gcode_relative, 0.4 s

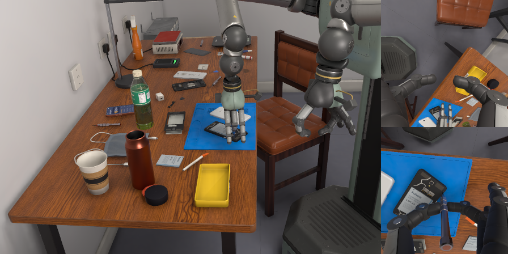R 501 -92 60, 0 0 -100, 38 93 0, 5, tips 0 -13 129, 23 81 144, 0 10 131, -23 81 144. L 473 287 217, 18 1 -98, 98 -2 18, 26, tips 0 23 129, 23 -102 129, 0 -21 131, -23 -102 129. Base. Camera 1066 996 770, -30 -81 -49, -92 39 -8

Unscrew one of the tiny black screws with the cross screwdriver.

T1 G91 G1 X-2.8 Y0.8 Z0.1 A0.2 B-0.2 C51.1 S0.0
T2 G91 G1 X0.0 Y0.0 Z0.0 A0.0 B0.0 C0.0 S26.5
